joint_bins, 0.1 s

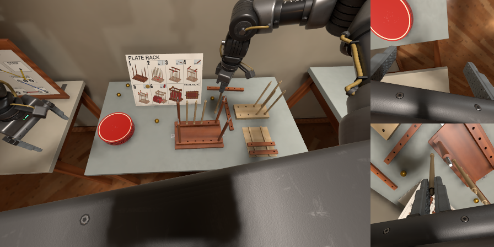R joints 100 32 -115 98 -70 6 104, 535 -261 1062, 0 0 -100, -79 62 0, 9. L joints 119 59 -122 129 -75 7 -143, 402 380 1133, 0 0 -100, -87 50 0, 110. Torso joints 895. Base. Head -11 61. Camera 115 -12 1573, 47 -9 -88, -18 -98 0

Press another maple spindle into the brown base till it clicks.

127 126 130 134 128 125 136 0 128 128 128 128 128 128 128 255 128 128 128 128 128 128
